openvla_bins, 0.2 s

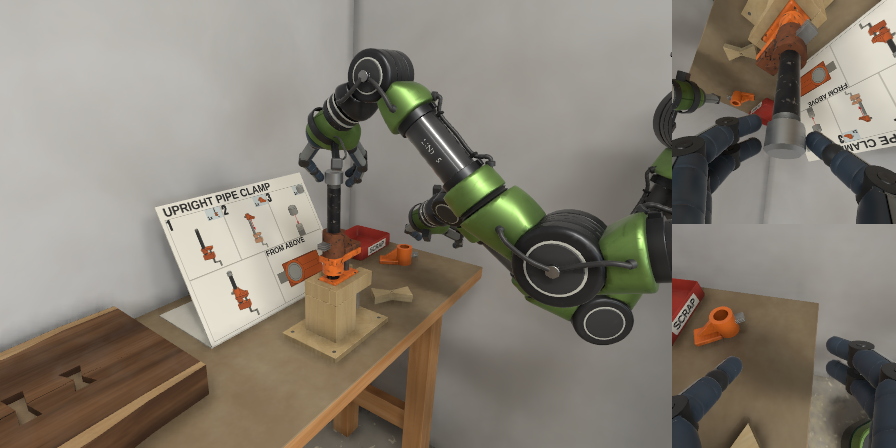R 245 34 1064, 35 37 86, 91 7 -40, 74, tips 0 -46 145, 12 45 147, -12 45 147. L -3 -91 819, 1 55 83, -100 -1 2, 39, tips 0 28 145, 12 -28 147, -12 -27 147. Base. Camera 528, 1 -94 -33

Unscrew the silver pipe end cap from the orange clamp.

128 128 128 128 128 128 151 128 128 128 128 128 128 128 128 128 127 128 128 128 178 146 80 128 128 128 128 128 128 128 128 128 128 128 128
